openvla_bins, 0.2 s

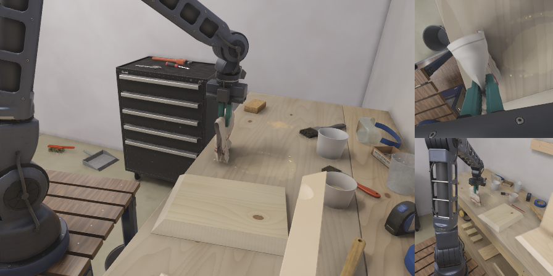R 51 -49 916, -5 90 44, 94 18 -28, 8. Camera 1471, 4 -90 -44

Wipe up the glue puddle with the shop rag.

128 128 128 128 128 128 13
